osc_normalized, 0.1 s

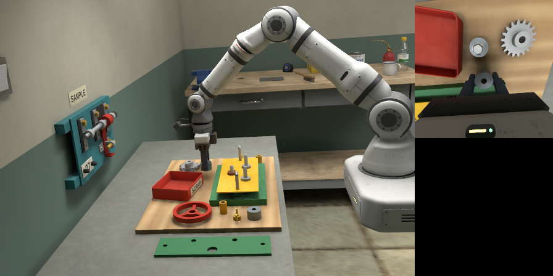R 620 -180 61, -1 0 -100, 2 -100 0, 40. Base. Camera 389 1242 589, 15 -95 -29, -99 -13 -8

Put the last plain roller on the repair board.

[0.007, -0.005, -0.060, 0.000, 0.000, 0.000, 0.46, 0.000, 0.000, 0.000]
